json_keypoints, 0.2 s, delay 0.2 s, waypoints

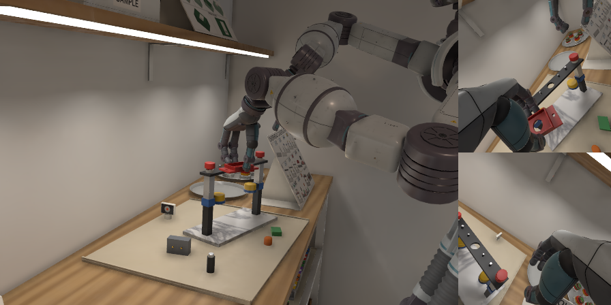R 616 17 1142, 0 0 -100, 100 -1 0, 44, tips 21 26 153, 34 90 155, 9 90 155. L 620 327 1071, 0 1 -100, -82 58 1, 45, tips 21 -24 153, 34 -89 154, 9 -89 154. Base. Camera 303 1468 1327, 28 -94 -19, -95 -30 5
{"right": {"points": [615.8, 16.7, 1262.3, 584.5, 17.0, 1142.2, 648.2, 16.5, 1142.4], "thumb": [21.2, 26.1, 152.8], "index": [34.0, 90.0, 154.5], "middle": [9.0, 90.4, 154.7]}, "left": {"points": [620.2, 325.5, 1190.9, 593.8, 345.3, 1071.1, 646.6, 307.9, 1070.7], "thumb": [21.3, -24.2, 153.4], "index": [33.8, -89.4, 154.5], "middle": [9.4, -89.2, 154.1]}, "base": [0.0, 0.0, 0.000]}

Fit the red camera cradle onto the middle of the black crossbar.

{"right": {"points": [617.0, 16.1, 1262.0, 585.0, 17.0, 1142.0, 649.1, 16.3, 1142.0], "thumb": [20.6, 25.3, 152.8], "index": [34.1, 90.1, 154.5], "middle": [9.0, 90.6, 154.8]}, "left": {"points": [649.5, 237.7, 1210.7, 626.4, 249.9, 1090.9, 671.7, 227.9, 1090.5], "thumb": [21.9, -33.3, 152.1], "index": [32.7, -85.2, 153.8], "middle": [9.1, -83.8, 152.6]}, "base": [0.3, 0.0, 0.000]}
